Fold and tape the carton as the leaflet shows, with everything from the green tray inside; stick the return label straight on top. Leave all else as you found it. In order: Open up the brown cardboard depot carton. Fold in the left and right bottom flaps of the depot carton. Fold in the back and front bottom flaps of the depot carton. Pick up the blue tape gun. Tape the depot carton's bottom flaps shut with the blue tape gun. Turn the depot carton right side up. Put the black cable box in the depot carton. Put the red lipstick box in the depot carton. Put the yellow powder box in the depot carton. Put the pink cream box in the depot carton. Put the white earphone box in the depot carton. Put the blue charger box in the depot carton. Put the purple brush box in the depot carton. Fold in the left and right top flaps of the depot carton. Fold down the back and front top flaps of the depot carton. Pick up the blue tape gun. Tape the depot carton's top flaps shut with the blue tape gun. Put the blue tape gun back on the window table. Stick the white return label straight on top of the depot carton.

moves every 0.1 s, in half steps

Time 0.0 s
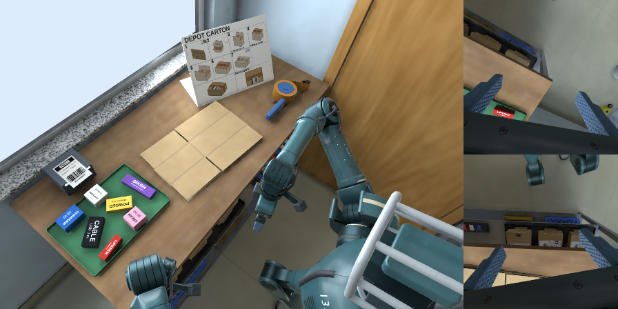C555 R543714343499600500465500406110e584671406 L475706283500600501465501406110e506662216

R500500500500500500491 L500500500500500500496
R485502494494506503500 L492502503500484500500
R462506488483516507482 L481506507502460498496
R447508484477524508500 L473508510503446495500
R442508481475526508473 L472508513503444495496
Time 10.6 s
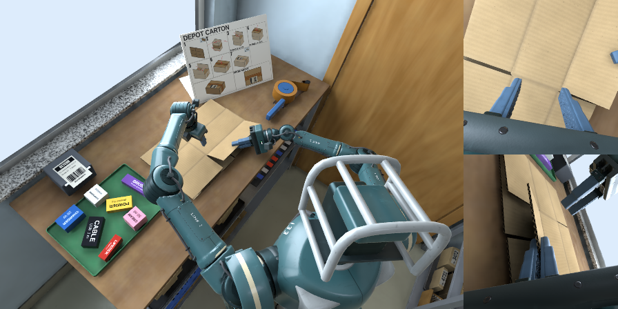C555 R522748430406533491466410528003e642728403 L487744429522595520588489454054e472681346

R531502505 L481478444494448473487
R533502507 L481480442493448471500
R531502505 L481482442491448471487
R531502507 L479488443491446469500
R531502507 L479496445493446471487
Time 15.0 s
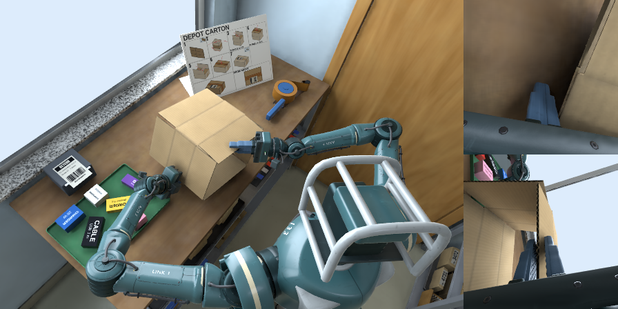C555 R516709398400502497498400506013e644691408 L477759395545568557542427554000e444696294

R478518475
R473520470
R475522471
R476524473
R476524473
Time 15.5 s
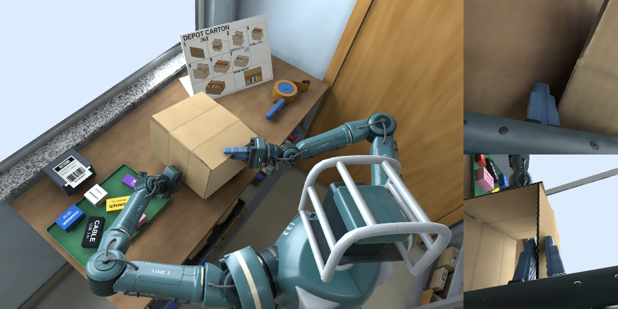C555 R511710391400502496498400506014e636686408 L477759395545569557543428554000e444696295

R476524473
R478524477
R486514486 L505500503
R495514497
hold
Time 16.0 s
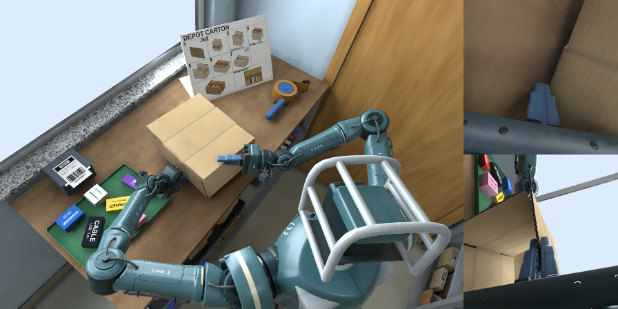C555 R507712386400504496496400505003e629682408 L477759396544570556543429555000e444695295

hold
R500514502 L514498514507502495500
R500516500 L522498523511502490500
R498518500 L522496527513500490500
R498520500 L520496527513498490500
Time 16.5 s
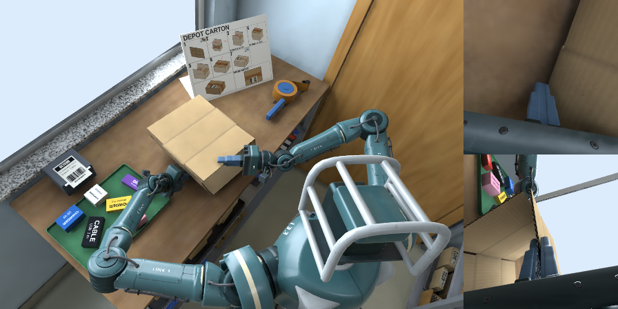C555 R507714386400506496494400505003e629682408 L481759399548564560540423550000e444697297

R497514496 L518498524511500490500
R495514491 L513496518509500493500
R492514487 L495490497505500495500
R492512485 L478482473
R490512485 L470478462
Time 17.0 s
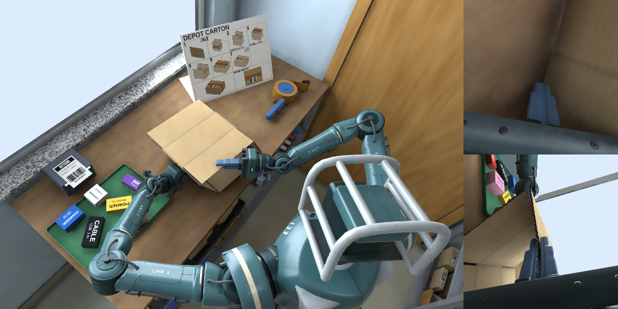C555 R506717385400506496494400505003e627683408 L481757400551557565536418544000e444701295

R490512487 L470480460
R490512487 L469484458
R488514486 L467484459
R485520482 L468482461
R483524480 L470482462
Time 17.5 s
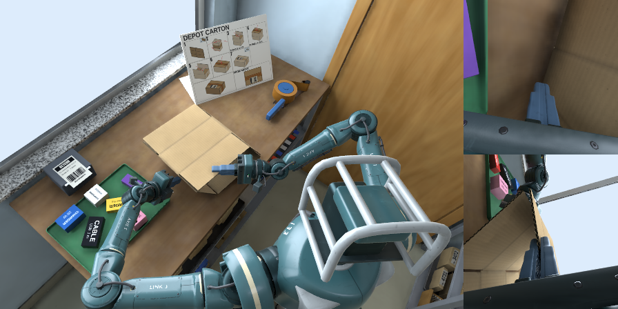C555 R503720381400506496494400505003e621685408 L472751389551557564536418545000e444700281

R482524478 L468484462
R485522480 L470484464
R490516487 L482490476
R497506496
hold
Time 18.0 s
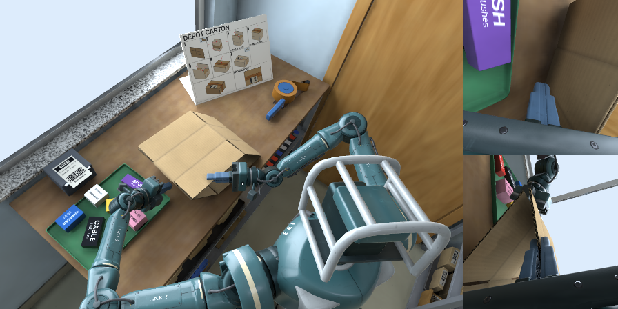C555 R499725377400506496494400505003e615687408 L466748381551557564536418545000e445700274

hold
R534476525495500495500 L498488498
R567452552493502491500 L498474498
R580440560491502491500 L500466498
R578442559491502491500 L495470497
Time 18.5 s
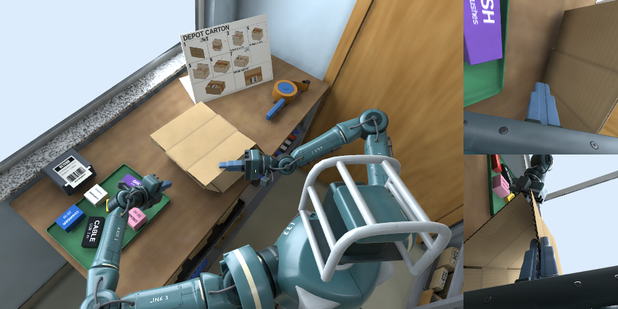C555 R511716385401510496489401510003e632681408 L466743381551557564536418545000e446700273

R578444559493500491500 L495470495
R578444559493500491500 L497468496
R578442561491502491500 L497468496
R576442559491502491500 L497470496
R573442555491502491500 L497470496500502502500
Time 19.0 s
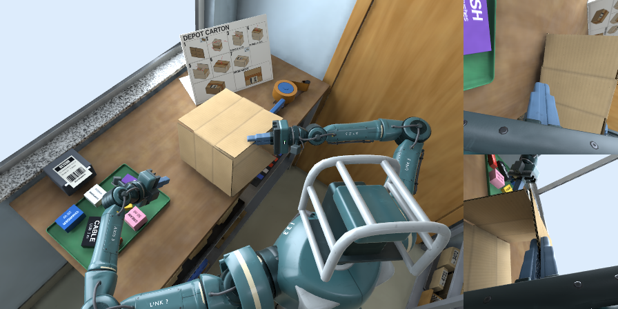C555 R532700402402519495481404519003e661682400 L465735380551557564536418545000e446699271

R569444550490502489500 L498470498501506506510
R550444537485506484500 L496470501502520514500
R530442522479510481500 L496474503504532524519
R518444513474512478500e496426472 L494476503505540530500e494478541
R514448510472514478500 L494476503505544532510
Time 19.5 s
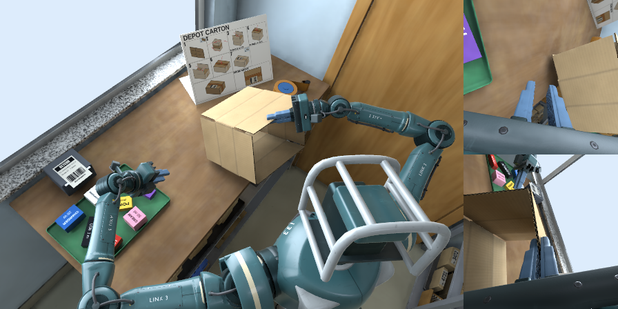C555 R545685411406535497467413537003e669671391 L464727380554565554558425532019e445696277

R509456509470520478500 L497478507505544532500
R504468510468524479500 L497486509503542532510
R500472512468526479500 L498488510505542534500
R500476512466528479500 L498490512505544534510
R500480512465532481500 L498492512505544532500
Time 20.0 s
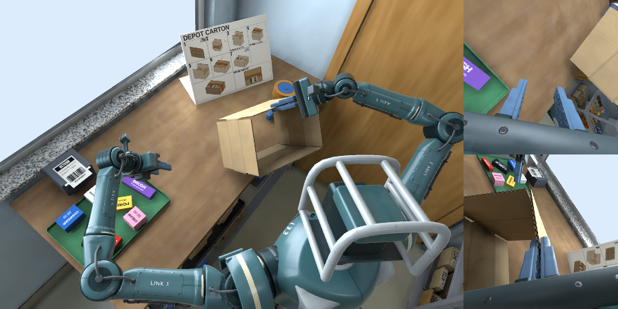C555 R546676414416554504463438569003e662654385 L463722382550580535585448498046e444690290

R502488514465534485500 L498492514505542530508
R502500516466536491500e483480493 L498496514504538528500
R503512518467540495500e492496501 L500498514504534528507
R503520518467542497500e494500503 L500500514504534526500
R503522518467542497500e492500503 L500502516504534526507
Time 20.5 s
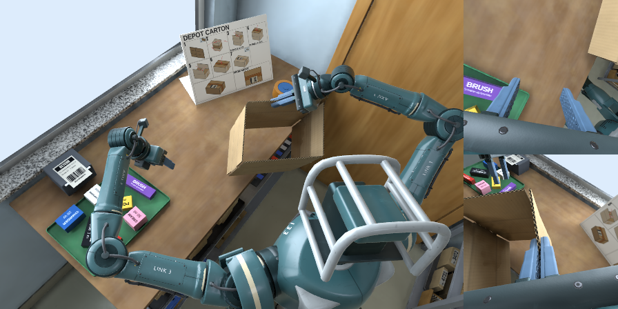C555 R547677419424564513489469594003e658649383 L463721386537590522589472464061e446686301

R503522518465544497500e491498505 L500502516504534526500e509480531
R505520517465544499500e490496502 L499500516504534526507
R506518513472546500500e493492495 L498496514504532524500
R506516511478548501500e495488491 L498496512504530524506
R507514509484552504500e496484486 L496494513504530524500
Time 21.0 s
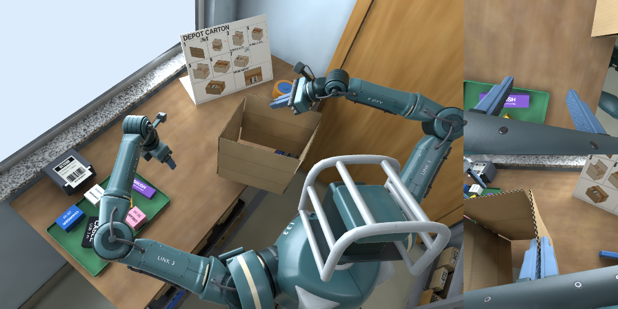C555 R548683423433570525531496595003e656647382 L462721391520597516577495436082e449681309

R509514507489554508500e498484484 L496492511503530522506
R511512504491554507500e492484485 L496492511503530522500
R511512504491554507500e486484490 L496492511503528522506
R511512504491556507500e482490499 L498490510503528522500
R512512502491556507500e477496508 L496490513503528522506
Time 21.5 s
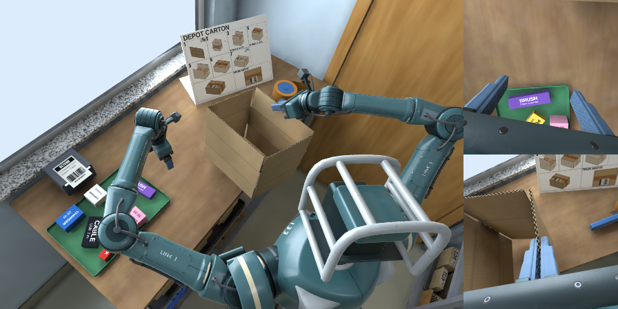C555 R551687424448569551574507567003e653643379 L461719394504599516555511417094e451678312

R512512502491554507500e474502514 L496490513503528522500
R512512502491550507500e473506520 L496492511503528520500
R508506501495532505500e482506515 L497496507502518512500
hold
R500500500 L500498500
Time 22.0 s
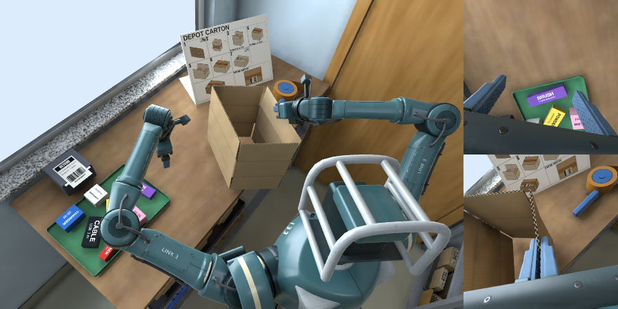C555 R554689425465570563592513537003e647644382 L460717396493598518536519409100e452677314

R500500500498500502500
hold
R500498500500500502500
R500496500 L500498500
R500490500e500490500 L500490500e500488500
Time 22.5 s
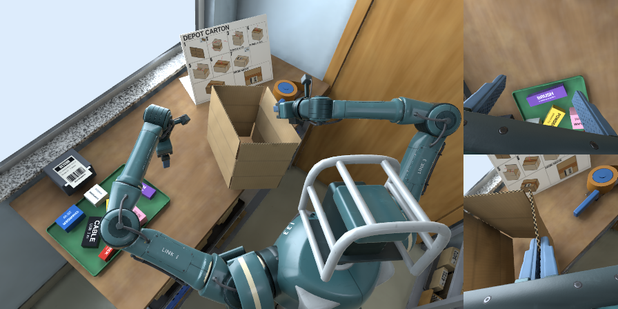C555 R554689425465570563592514537003e648644382 L460717396493598518536519409100e452676314

R500478500e500478500 L500478500e500476500
R500468498e500466500 L500468500e500466500
R500460498e500460500 L500460500e500460502
R500450500e500458500 L500452500e502456502
R500446500e500458498 L502448500e502456502
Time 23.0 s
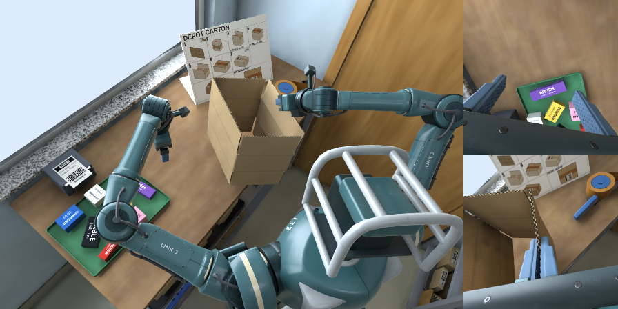C555 R554679425465570563592514537003e648634382 L460707396493598518536519409100e452667314

R500452500e500458498 L502452500e502458502
R500458498e500460500 L500460500e500460500
R500460500e500460502 L500462500e500460500
R500460500e500460502 L500460500e500458500
R500458500e500458500 L500458500e500458500
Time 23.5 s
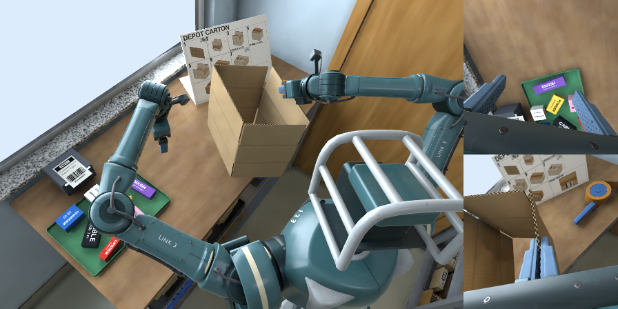C555 R554667425465570563592514537003e648623382 L461694396493598518536519409100e452655314

R500458500e500458500 L500458500e500458500
R500458500e500458500 L500458500e500458500
R500458500e500460500 L500458500e500458500
R500458498e500460500 L500460500e500460500
R500460498e500460500 L500462500e500460500
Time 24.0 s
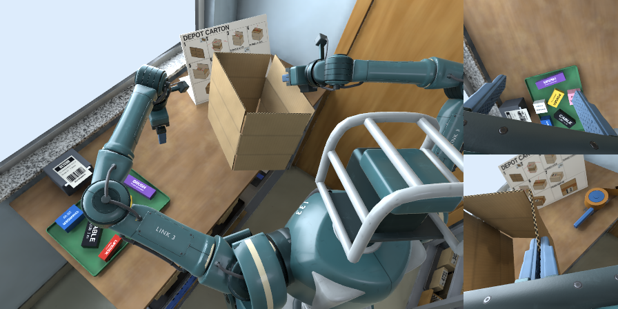C555 R554655425465570563592514537003e648611382 L461683396493598518536519409100e452643314

R500460500e500460500 L500460498e500460500
R500460500e500460500 L500460498e500460500
R500458500e500460500 L500460500e500460500
R500460500e500460500 L500460500e500460502
R500462500e500462502 L500464500e500460500
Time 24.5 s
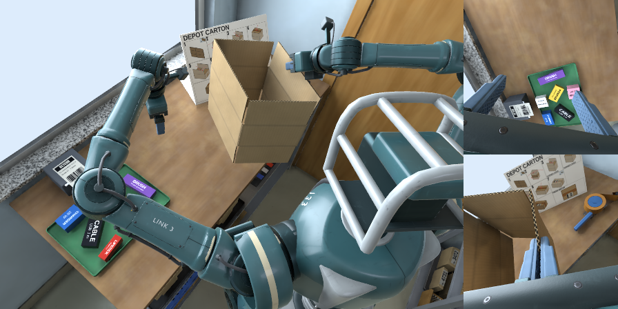C555 R553644425465570563592514537003e648600382 L460671396493598518536519409100e452632314

R500470500e500462502 L500472500e498464500
R500480500e500472502 L500480500e498474500
hold
hold
hold
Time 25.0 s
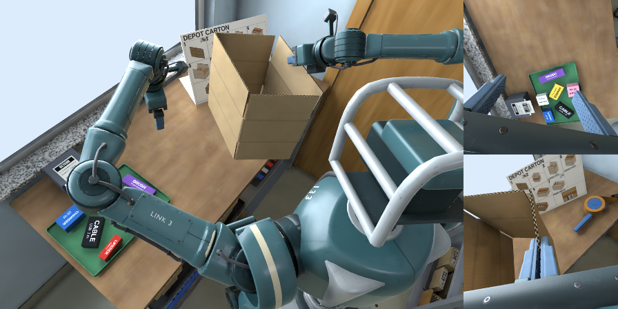C555 R553640425465570562592514537003e648594382 L460668396493598518536519409100e452627314

hold
hold
hold
B501497504
B503493513
B506487522
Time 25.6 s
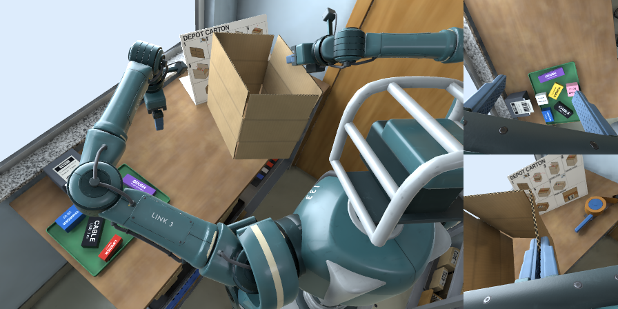C555 R552639425463569562591514538003e647594384 L460667395493598518538519409100e453627313

B509481531
B511476538
B513473545
B514470551
B515468555
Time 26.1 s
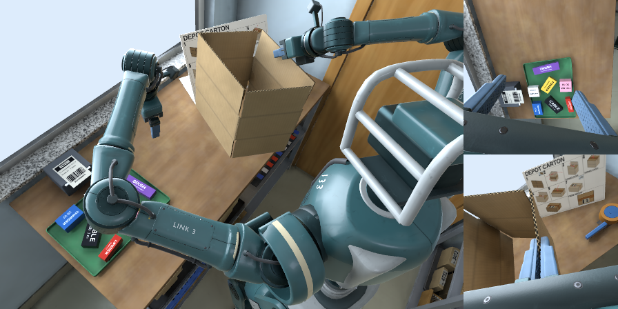C555 R543639431454570556584514552003e643594405 L456667387490598516551519416100e462627304

B516467557
B517466557
B517466556
B516468554
B515470551
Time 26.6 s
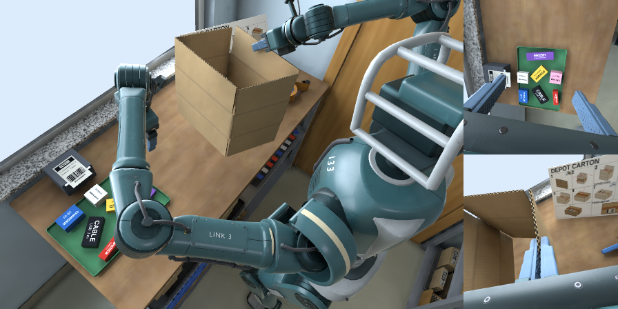C555 R528639436443570544571514569003e631594433 L453667374487598514568519430100e476627295

B513474545
B511477539
B508482531
B506487522
B503492513
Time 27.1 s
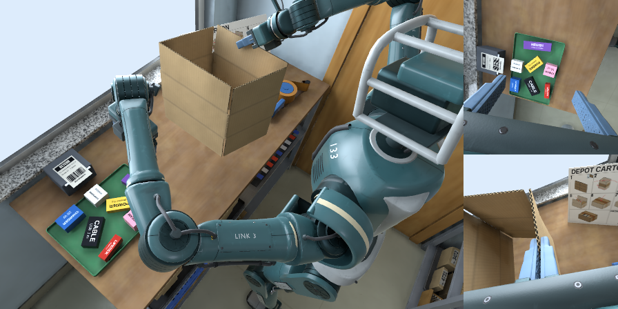C555 R518639438438570536561514578003e620594449 L452667366485598512577519439100e486627290

hold
hold
hold
hold
hold
